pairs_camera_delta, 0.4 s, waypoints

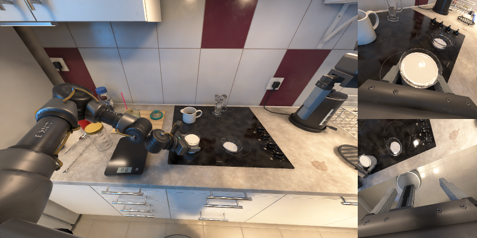R 351 -7 267, 0 78 63, 98 12 -15, 110. L 71 121 595, 75 17 64, 46 56 -69, 71. Base. Head 11 39. Camera 513, 0 -78 -63

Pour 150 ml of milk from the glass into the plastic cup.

R: position x=+0 y=+0 z=+0 | L: position x=-23 y=-50 z=-30 rotation rx=+0.0 ry=+0.0 rz=-0.2 grip=-12 | base forward=+0 left=+0 turn_left=+0.0
